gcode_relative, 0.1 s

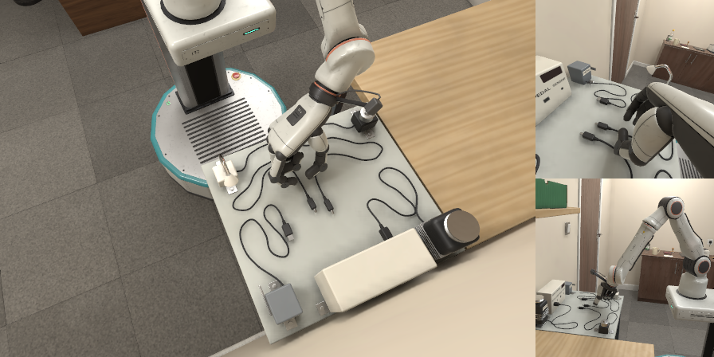R 605 33 834, 42 -3 -91, -6 -100 0, 8, tips 25 46 155, 25 88 157, 9 62 106, -14 57 94, -31 55 85. Base. Camera 828 -164 1537, -34 17 -92, 45 89 0

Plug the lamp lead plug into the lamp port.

G91 G1 X9.1 Y-0.5 Z-6.8 A0.0 B0.0 C0.5 S7.7
